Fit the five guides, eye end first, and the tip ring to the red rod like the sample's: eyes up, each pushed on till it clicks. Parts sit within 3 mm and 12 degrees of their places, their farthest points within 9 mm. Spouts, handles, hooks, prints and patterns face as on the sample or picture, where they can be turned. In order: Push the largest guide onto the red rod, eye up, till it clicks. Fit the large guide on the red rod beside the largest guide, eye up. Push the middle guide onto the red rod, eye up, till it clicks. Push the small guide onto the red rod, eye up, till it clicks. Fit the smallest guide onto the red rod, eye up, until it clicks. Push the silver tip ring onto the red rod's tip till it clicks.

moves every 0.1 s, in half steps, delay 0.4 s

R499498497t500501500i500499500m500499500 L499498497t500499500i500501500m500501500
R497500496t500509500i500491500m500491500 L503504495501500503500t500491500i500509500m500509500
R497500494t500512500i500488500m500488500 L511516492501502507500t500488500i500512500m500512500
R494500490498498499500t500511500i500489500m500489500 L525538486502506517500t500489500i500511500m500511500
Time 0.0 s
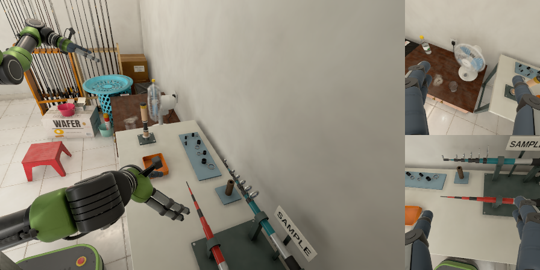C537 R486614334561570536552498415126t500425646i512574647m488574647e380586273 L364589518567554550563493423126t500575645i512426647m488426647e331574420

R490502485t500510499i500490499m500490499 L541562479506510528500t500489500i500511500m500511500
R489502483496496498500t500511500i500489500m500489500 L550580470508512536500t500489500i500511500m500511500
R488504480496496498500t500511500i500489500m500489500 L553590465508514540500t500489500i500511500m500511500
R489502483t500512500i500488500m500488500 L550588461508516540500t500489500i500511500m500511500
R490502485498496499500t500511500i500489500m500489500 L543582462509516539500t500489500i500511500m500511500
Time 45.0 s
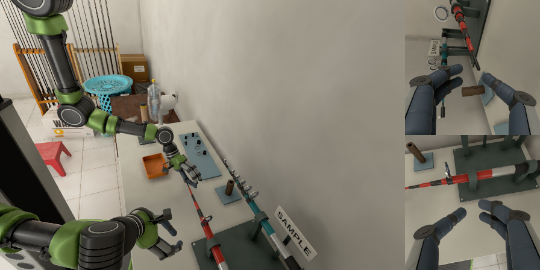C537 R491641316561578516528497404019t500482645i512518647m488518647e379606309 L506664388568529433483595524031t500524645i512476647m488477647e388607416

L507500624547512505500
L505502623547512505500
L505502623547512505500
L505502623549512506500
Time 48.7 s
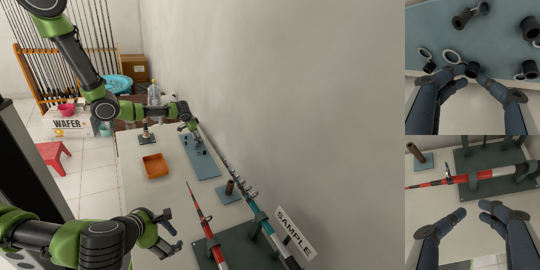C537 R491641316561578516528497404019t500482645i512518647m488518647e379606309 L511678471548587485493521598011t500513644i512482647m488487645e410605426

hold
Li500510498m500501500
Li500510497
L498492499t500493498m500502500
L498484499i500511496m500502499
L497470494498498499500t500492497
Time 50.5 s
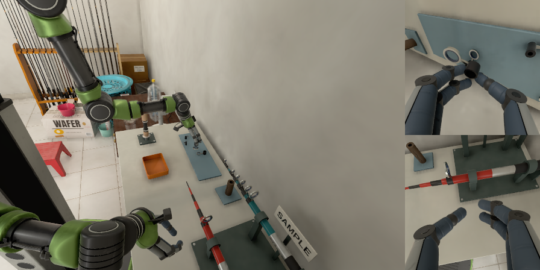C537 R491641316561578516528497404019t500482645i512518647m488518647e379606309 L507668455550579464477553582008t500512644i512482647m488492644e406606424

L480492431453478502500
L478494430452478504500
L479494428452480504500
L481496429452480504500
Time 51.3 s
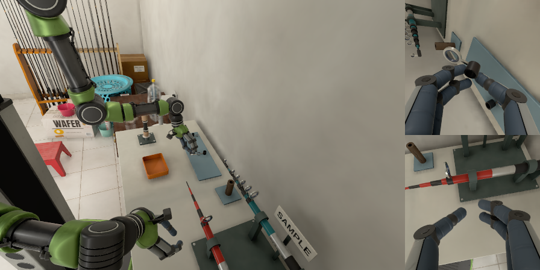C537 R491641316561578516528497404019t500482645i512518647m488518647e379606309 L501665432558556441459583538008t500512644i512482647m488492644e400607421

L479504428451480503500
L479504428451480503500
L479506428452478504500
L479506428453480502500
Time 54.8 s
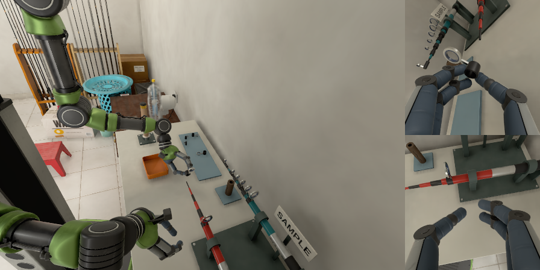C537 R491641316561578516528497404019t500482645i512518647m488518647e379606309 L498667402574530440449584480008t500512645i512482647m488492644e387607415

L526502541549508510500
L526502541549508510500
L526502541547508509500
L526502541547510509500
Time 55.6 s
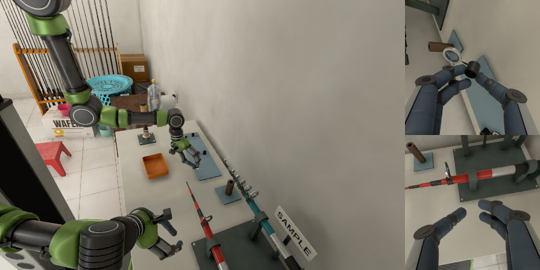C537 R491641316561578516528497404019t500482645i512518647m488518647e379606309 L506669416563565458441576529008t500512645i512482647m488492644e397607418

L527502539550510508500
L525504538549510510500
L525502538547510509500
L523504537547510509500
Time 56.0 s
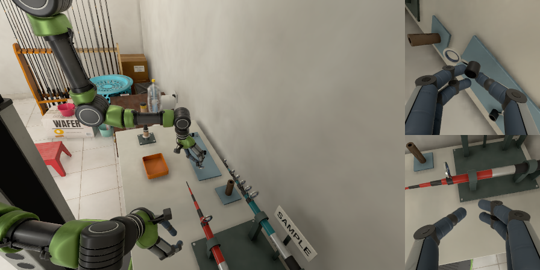C537 R491641316561578516528497404019t500482645i512518647m488518647e379606309 L510670422558577473440562550008t500512645i512482647m488492644e403606418

L524504535544508507500
L518502530537506506500
L514500521527504505500
L507500513516504504500
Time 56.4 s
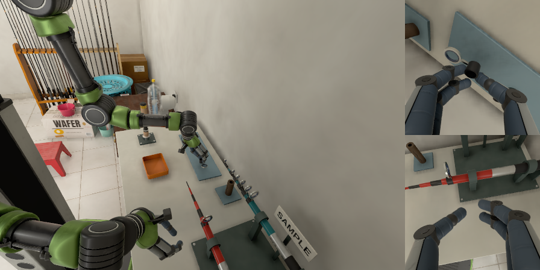C537 R491641316561578516528497404019t500482645i512518647m488518647e379606309 L515671429553585491441544568008t500512645i512482647m488492644e409605417

L503498506508502502500
Li500513495m500501500
hold
hold
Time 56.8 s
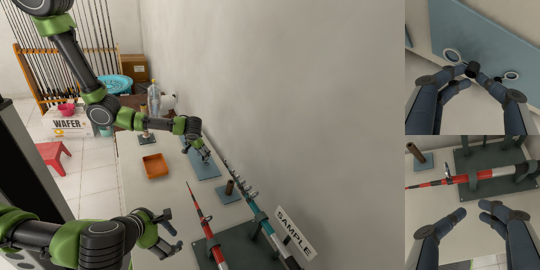C537 R491641316561578516528497404019t500482645i512518647m488518647e378606309 L518672434549587506442527577008t500512645i512482647m488492644e414604417

L496506498
L496512500
L496522500
L495528502501498498500t500494498i500512496m500499500
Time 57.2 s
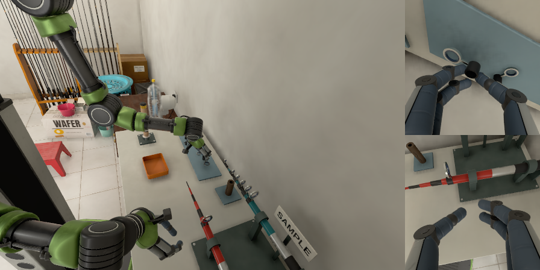C537 R491641316561578516528497404019t500482645i512518647m488518647e378606309 L518671434549587508443525578008t500513645i512483647m488492644e416604416

L495528502
L496524500
L497516501
hold
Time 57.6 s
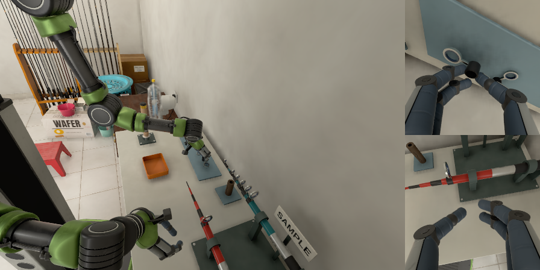C537 R491641316561578516528497404019t500482645i512518647m488518647e378606309 L518674434549587508443525578008t500513645i512483647m488492644e416604416

hold
hold
L498500499t500495498i500509497
Lt500498499i500503499
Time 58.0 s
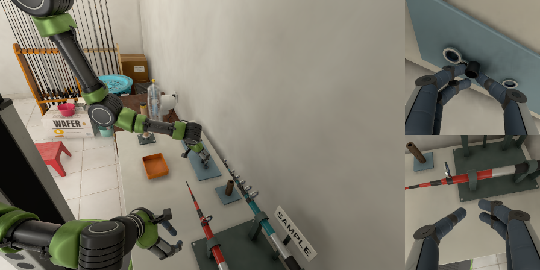C537 R491641316561578516528497404019t500482645i512518647m488518647e378606309 L517678435549587509442525578008t500513645i512483647m488492644e416604416

Lt500501500i500499500m500499500
Lt500502500i500498500m500498500
Lt500504500i500497500m500496500
Lt500505500i500496500m500495500
Lt500511501i500493500m500490502
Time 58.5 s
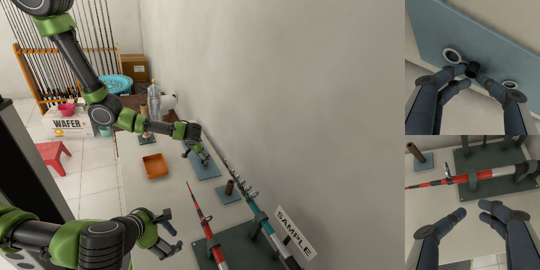C537 R491641316561578516528497404019t500482645i512518647m488518647e378606309 L517678435549587509442525578009t500513645i512482647m488492644e416604416

Lt500512501i500496500m500490502
Lt500512501i500499500m500491502
Lt500511500
Lt500510501m500497501
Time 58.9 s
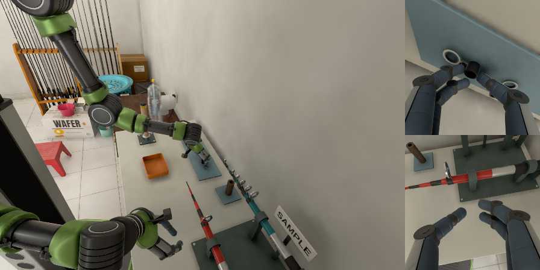C537 R491641316561578516528497404019t500482645i512518647m488518647e378606309 L517678434549587509442525578015t500516645i512479647m488488644e416604416

hold
hold
Lt500507502m500499500
hold
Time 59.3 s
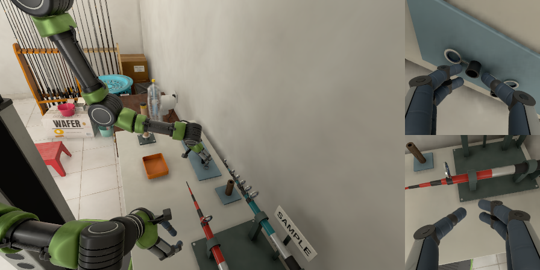C537 R491641316561578516528497404019t500482645i512518647m488518647e378606309 L518678434550586509442525578029t500523644i512476647m488478646e416604416

hold
Lt500506502
L496502503
L496498503
L496490503t500506502
L496480503t500505502
L497472501502500501500
L498468499t500497500
L500474496506502501500t500494499
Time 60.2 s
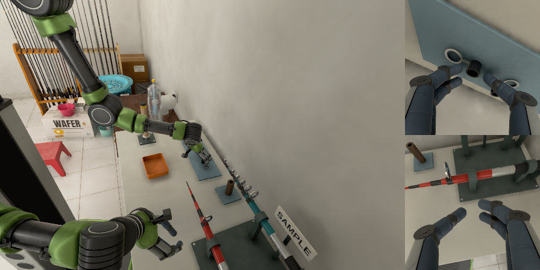C537 R491641316561578516528497404019t500482645i512518647m488518647e379606309 L518677434549586509442525578033t500526645i512476647m488476647e416604416

L498482495506502501500
L500488496506502501500
L500494496504502500500
L499496497t500499499
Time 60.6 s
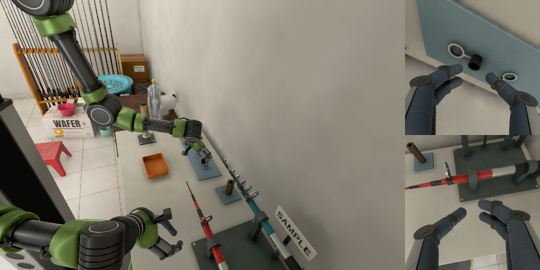C537 R491641316561578516528497404019t500482645i512518647m488518647e379606309 L517673434549587509442524578036t500529647i512476647m488476647e415604416

hold
hold
hold
L496504498502498501500
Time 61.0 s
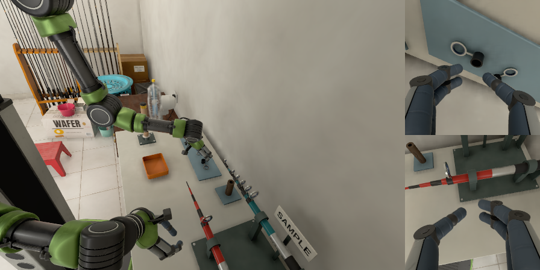C537 R491641316561578516528497404019t500482645i512518647m488518647e378606309 L518672434549587512443521579032t500525646i512476647m488476647e415604416

L496508500502494501500
L494516499502490501500
L494520499500488500500
L495524497500490500500
L496524498t500497500i500505500m500504500
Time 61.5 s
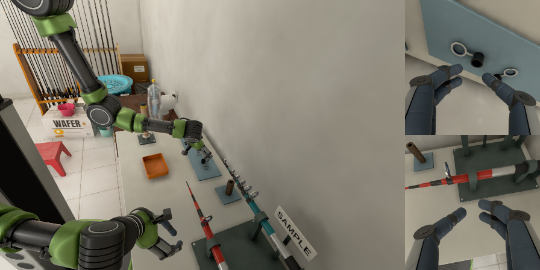C537 R491641316561578516528497404019t500482645i512518647m488518647e378606309 L517672433549587512443521579031t500524645i512476647m488476647e415604416

L498520499t500490500i500506500m500510500
L500514500m500507500
Lt500496500i500506500m500505500
Lt500499500i500503500m500501500
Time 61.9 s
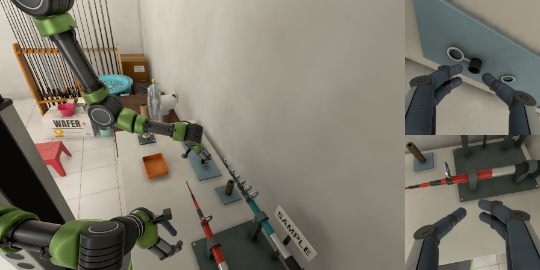C537 R491641316561578516528497404019t500482645i512518647m488518647e378606309 L517675433547587516438520576031t500524645i512476647m488476647e417604415

Lt500497499i500504498m500503499
Lt500492497i500506497m500506498
Lt500490496i500508497m500508497
Lm500506498
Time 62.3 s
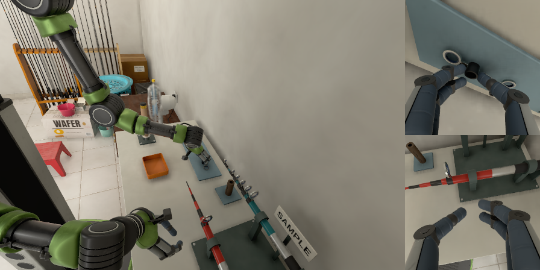C537 R491641316561578516528497404019t500482645i512518647m488518647e378606309 L517678433547587516438520576016t500516645i512482647m488484647e418603415

Lt500492497i500510497m500504499
hold
hold
L497490501i500511497
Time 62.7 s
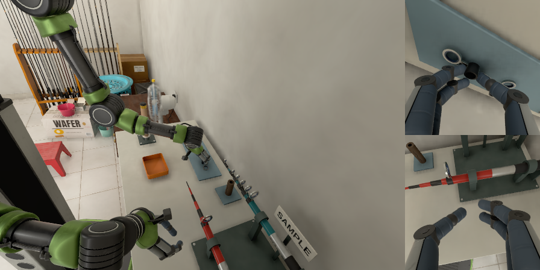C537 R491641316561578516528497404019t500482645i512518647m488518647e378606309 L517678433547587516438520576011t500514644i512482647m488490645e418603415

L496480498498500499500
L494466494494498499500
L491460491486496497500
L486464484476494494500
L479474475465492493500
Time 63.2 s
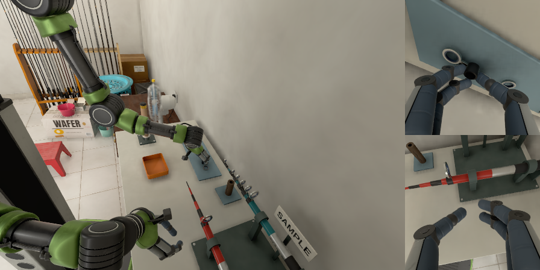C537 R491641316561578516528497404019t500482645i512518647m488518647e378606309 L517678433547587516438520576009t500513644i512482647m488492644e418603415

L474484468456490493500
L473488465453490491500
L471492464452488493500
L471492464451490490500t500493498i500512496m500501500
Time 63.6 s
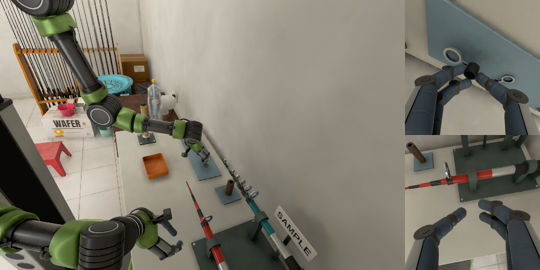C537 R491641316561578516528497404019t500482645i512518647m488518647e378606309 L516672432548587511437526573009t500513644i512482647m488492644e415604416

L471492464450490492500
L471492464451490490500
L471494464451488490500
L471494464451488490500
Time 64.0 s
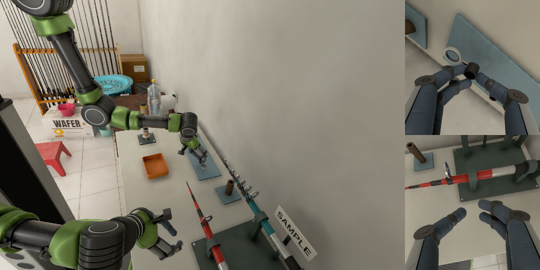C537 R491641316561578516528497404019t500482645i512518647m488518647e378606309 L512670426552585493435545561009t500513644i512482647m488492644e409605417

L472494463450488492500i500513496m500501500
L470494463450490492500
L471494464450490492500
L470496463451490490500
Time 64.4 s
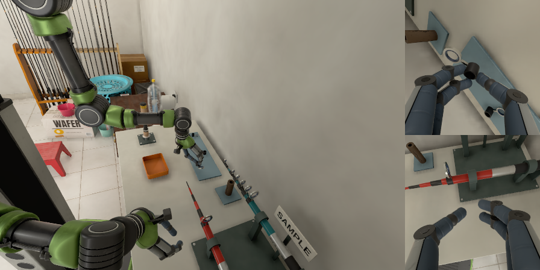C537 R491641316561578516528497404019t500482645i512518647m488518647e379606309 L508669420557578474434562542009t500513644i512482647m488493644e402606418

L472496463451490490500
L470496462451488490500
L472496463451488490500
L470496463450488492500
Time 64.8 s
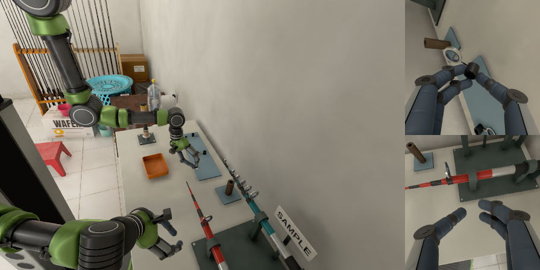C537 R491641316561578516528497404019t500482645i512518647m488518647e379606309 L503668414562566458435573520008t500513645i512482647m488493644e396607417

L470496462450490492500
L470496462451490490500
L473496461453490491500
L476496460455490492500
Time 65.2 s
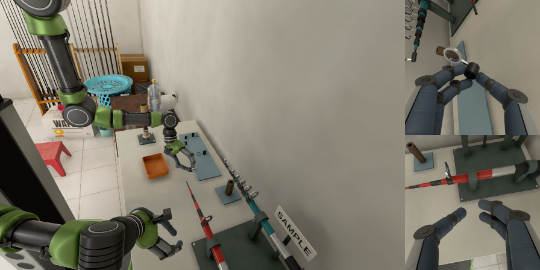C537 R491641316561578516528497404019t500482645i512518647m488518647e379606309 L499667408568550447439579495008t500513645i512482647m488494644e391607416

L484496458463492494500
L491498457473494495500
L500498462484496496500
L504498471
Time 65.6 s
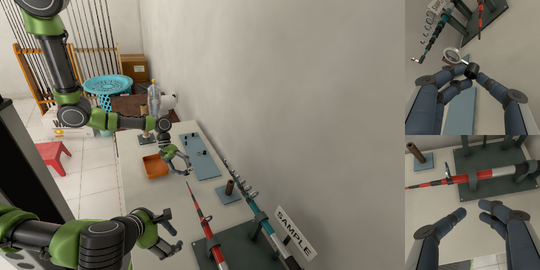C537 R491641316561578516528497404019t500482645i512518647m488518647e379606309 L495667401574531440443577470008t500513645i512482647m488494644e387607415

L503498481
hold
hold
hold
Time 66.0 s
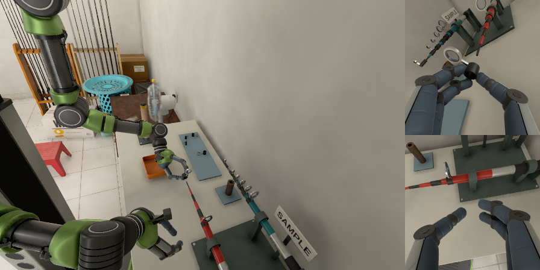C537 R491641316561578516528497404019t500482645i512518647m488518647e379606309 L493666394577518439447572455008t500513645i512482647m488494644e385607415

hold
L499498497
L501498494498500499500
L502496483496500498500
L506496472496498495500
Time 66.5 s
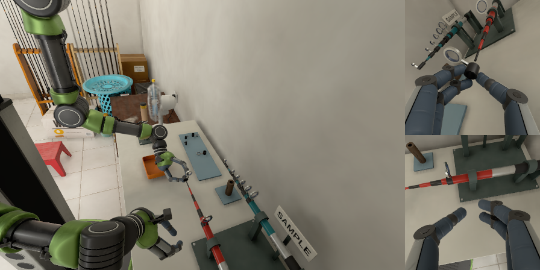C537 R491641316561578516528497404019t500482645i512518647m488518647e379606309 L494666392577517439447571454008t500513645i512482647m488494644e385607415

L513498455498498490500
L521498439504500484500
L529500425507500479500
L533500416509500475500
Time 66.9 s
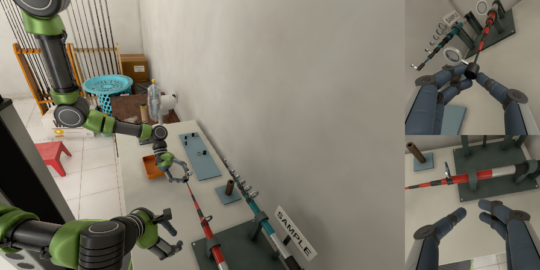C537 R491641316561578516528497404019t500482645i512518647m488518647e379606309 L494666391577516438448571453008t500513645i512482647m488494644e385607415

L535500412510500473500
L535500412512500473500
L534500414511500474500
L531500419510500476500
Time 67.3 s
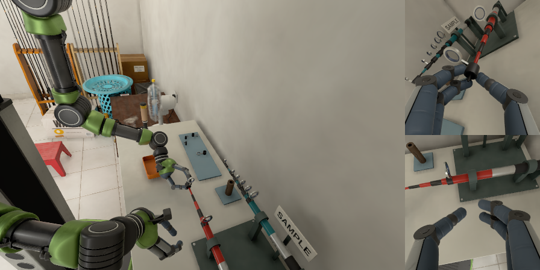C537 R491641316561578516528497404019t500482645i512518647m488518647e379606309 L498665381579510439454576454008t500513645i512482647m488494644e386607416

L526500434509500480500
L519500451507500486500t500494498i500514495
L509500471505500491500
hold
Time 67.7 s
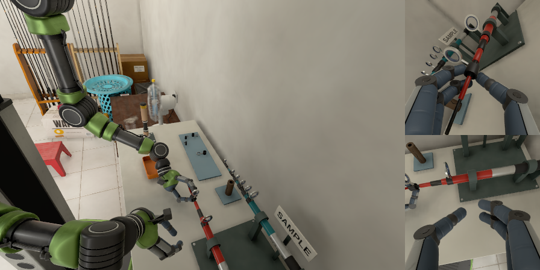C537 R491641316561578516528497404019t500482645i512518647m488518647e379606309 L504666367580502440466585458008t500513645i512482647m488494644e390607417

hold
Li500512495
Lm500499500
Lt500494498
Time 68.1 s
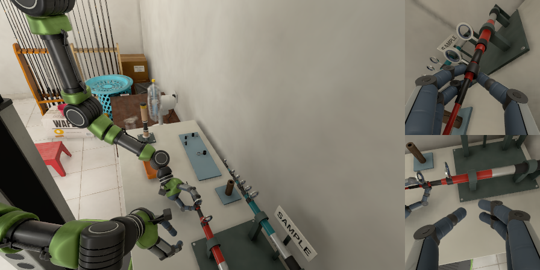C537 R491641316561578516528497404019t500482645i512518647m488518647e379606309 L507666359580498440473588462009t500514645i512482647m488494644e395607416

L499498502
L499498502499500502500t500492497i500513495m500501499
L499496502501500503500t500491497i500514495m500502499
L500496500
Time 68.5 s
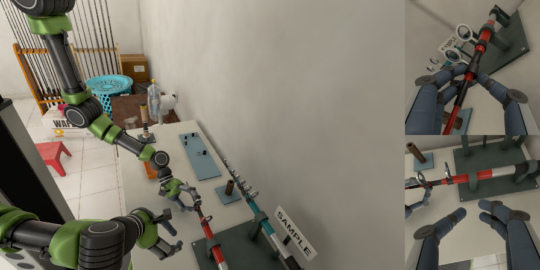C537 R491641316561578516528497404019t500482645i512518647m488518647e379606309 L507666359580498440474589462009t500514645i512482647m488493644e395607415

L502496496501498503500t500490496m500502499
L504498493
L504498488t500491497m500501500
L504498488
